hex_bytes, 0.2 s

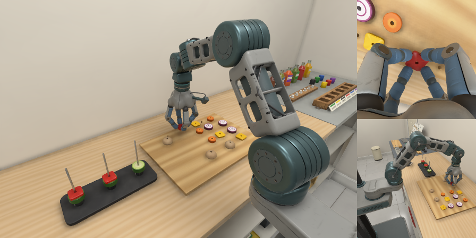R 11 458 713, 0 100 0, -96 0 -28, 29, tips 0 -24 157, 24 0 157, 0 25 157, -24 0 157. Base. Camera 516, 0 52 86, 100 1 0

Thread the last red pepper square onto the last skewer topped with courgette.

8038027B1800800800E8C800800800800800800800800800800800800800800800
